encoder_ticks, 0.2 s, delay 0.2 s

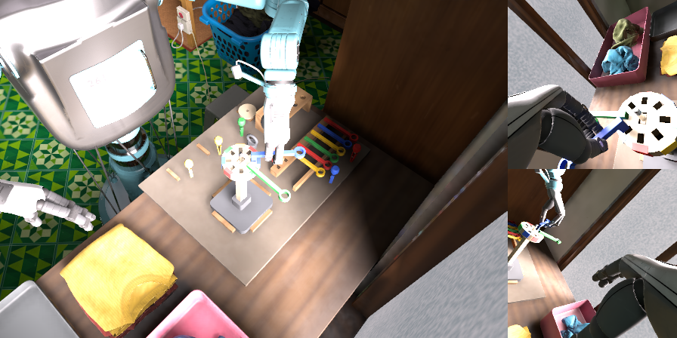R joints 58 86 -33 124 101 -50 -3, 447 -282 353, 26 22 -94, 72 61 34, 96, tips 15 -12 123, 21 106 124, 4 106 125. L joints 90 40 -72 96 77 -70 18, 556 130 273, -2 -1 -100, -79 62 1, 5, tips 16 -36 124, 21 -56 126, 5 -57 125. Torso joints 321. Base. Camera 879 -238 991, -37 37 -85, 68 73 2
2707,3028,1676,3459,3196,1480,2017,96,15,-12,123,21,106,124,4,106,125,3074,2501,1233,3140,2924,1256,2248,5,16,-36,124,21,-56,126,5,-57,125,321,0,0,2048

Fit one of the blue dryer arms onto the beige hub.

2707,3028,1676,3459,3196,1480,2017,96,15,-12,123,21,106,124,4,106,125,3063,2503,1230,3146,2915,1265,2251,0,18,-51,119,20,-45,122,5,-51,122,321,0,0,2048
